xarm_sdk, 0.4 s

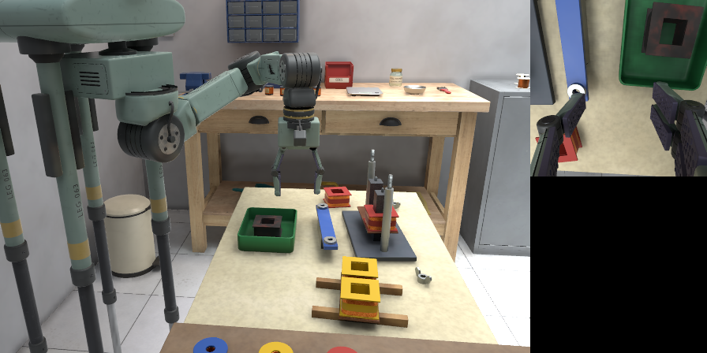R 547 80 85, 0 -1 -100, -91 -41 0, 72. Base. Camera 886 -757 429, -42 84 -33, 90 44 -1
arm.set_servo_cartesian([546.8, 80.0, 85.2, 179.8, -0.4, -65.8])
arm.set_gripper_position(507)
base.move(0.0, 0.0, 0.0)

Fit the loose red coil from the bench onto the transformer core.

arm.set_servo_cartesian([577.0, 178.6, 85.4, 180.2, 0.1, -60.8])
base.move(0.0, 0.1, 0.0)
